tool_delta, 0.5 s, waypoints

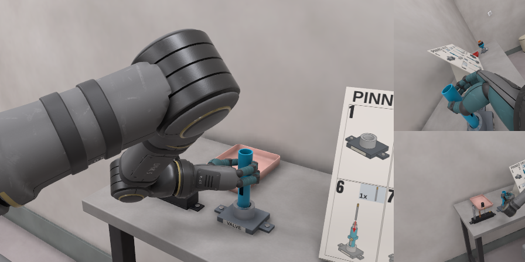R 83 361 689, 57 18 80, 81 4 -58, 22, tips 13 21 104, 20 56 105, 6 56 105. Base. Camera 1284, 0 39 92, 100 1 0

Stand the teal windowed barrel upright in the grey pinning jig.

R496500501500500500485t500508498i499496499m500497498 B500500500
